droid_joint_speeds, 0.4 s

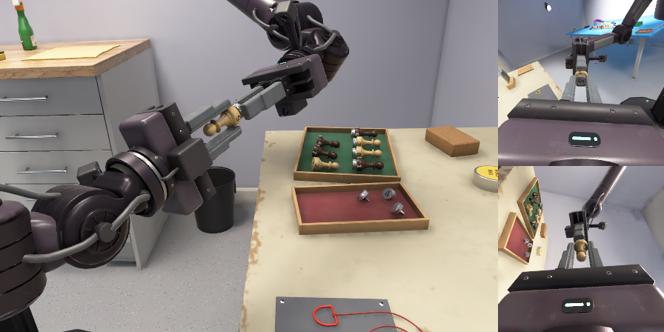R joints 34 -11 -34 62 -62 16 86, 443 284 194, -17 97 16, -23 -20 95, 26. L joints 4 93 -29 95 -10 75 -141, 439 319 198, 14 -98 -15, -95 -9 -29, 19. Torso joints 690. Camera 803 -10 350, -67 61 -43, 69 72 -5

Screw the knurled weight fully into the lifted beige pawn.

[0.00, 0.00, 0.00, 0.00, 0.00, 0.00, 0.00, 1.00, 0.02, 0.01, -0.04, 0.01, 0.07, 0.00, 0.04, 0.72, 0.000]
